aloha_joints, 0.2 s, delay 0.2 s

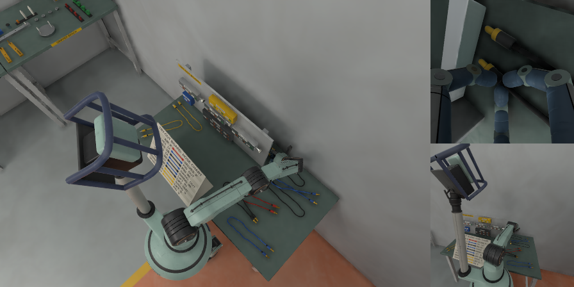R joints 13 77 47 43 60 63, 661 -17 766, 12 56 -82, -17 -80 -57, 9, tips 0 -16 131, 9 4 133, -11 5 132. Torso joints 304. Base. Camera 5 -229 2278, 28 32 -90, 72 -70 -2
[0.234, 1.343, 0.825, 0.755, 1.045, 1.095, 0.07, 0.000, -0.016, 0.131, 0.009, 0.004, 0.133, -0.011, 0.005, 0.132, 0.304, 0.000, 0.000, 0.000]

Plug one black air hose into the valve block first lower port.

[0.233, 1.293, 0.873, 0.757, 1.047, 1.096, 0.00, 0.000, -0.012, 0.130, 0.003, 0.001, 0.129, -0.004, 0.002, 0.129, 0.304, 0.000, 0.000, 0.000]
